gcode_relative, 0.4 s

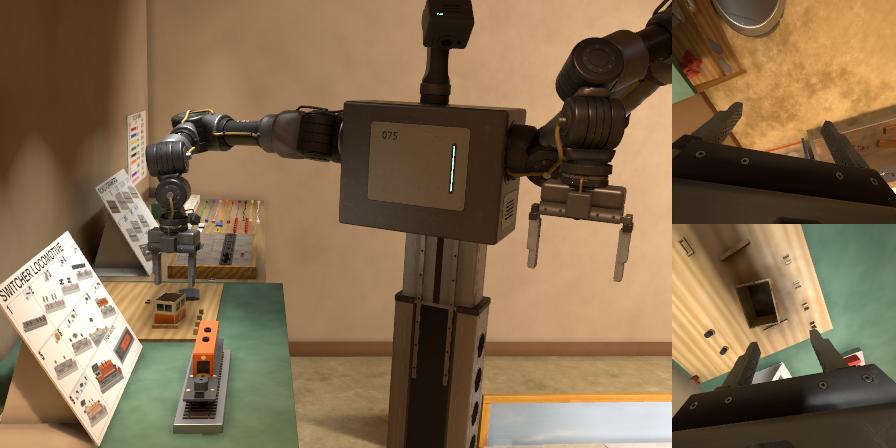R 257 -533 125, 0 1 -100, -34 94 1, 70. L 440 366 349, 0 0 -100, 0 100 0, 110. Base. Camera 1477 489 605, -88 -44 -21, -45 89 4

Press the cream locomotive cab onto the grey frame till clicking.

T1 G91 G1 X-26.2 Y-34.5 Z-18.0 A-0.3 B0.3 C-1.4 S69.6
